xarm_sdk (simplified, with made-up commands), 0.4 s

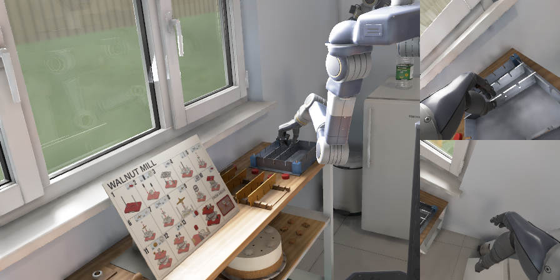R 460 -374 422, 0 0 -100, 100 0 0, 96, tips 15 -12 123, 21 106 124, 4 106 125, -13 107 122, -28 104 102. L 491 6 72, 10 0 -99, -97 -21 -10, 7, tips 14 -35 125, 23 -57 125, 6 -58 125, -10 -40 66, -21 -39 59. Base. Camera -590 1290 706, 74 -59 -33, -65 -75 -10
right.set_servo_cartesian([459.9, -374.5, 421.6, -179.9, -0.2, 90.0])
right.set_gripper_position(850)
right.move_thumb(14.9, -12.0, 123.1)
right.move_index(21.1, 105.6, 124.2)
right.move_middle(3.9, 106.3, 125.3)
right.move_ring(-12.6, 106.7, 121.6)
right.move_little(-28.1, 104.4, 102.2)
left.set_servo_cartesian([490.7, 5.9, 71.9, -174.2, -1.1, -77.7])
left.set_gripper_position(64)
left.move_thumb(14.5, -35.4, 124.8)
left.move_index(23.5, -57.5, 125.4)
left.move_middle(6.3, -57.8, 125.4)
left.move_ring(-9.7, -40.0, 65.5)
left.move_little(-21.2, -39.3, 59.3)
base.move(0.0, 0.0, 0.0)

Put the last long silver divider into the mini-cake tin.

right.set_servo_cartesian([459.5, -374.4, 421.8, -180.0, -0.1, 90.0])
left.set_servo_cartesian([441.4, 48.6, 115.2, -172.8, -1.1, -77.3])
left.move_thumb(14.6, -35.3, 124.8)
left.move_index(23.5, -56.8, 125.5)
left.move_middle(6.4, -57.7, 125.4)
left.move_ring(-9.7, -40.0, 65.6)
left.move_little(-20.9, -39.4, 59.3)
base.move(0.0, 0.1, 0.0)
